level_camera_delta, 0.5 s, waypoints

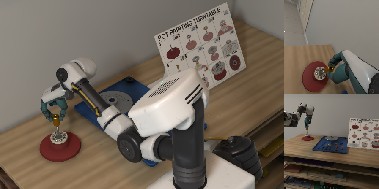R -294 1045 1211, 0 100 0, -99 0 12, 16, tips 14 30 124, 24 61 126, 5 61 125, -10 43 56, -22 42 51. Base. Camera 1930, 0 62 79, 100 0 0

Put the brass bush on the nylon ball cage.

R500548501499500501485t502516495i498492497m500494498r500500500l500500500 B500500500
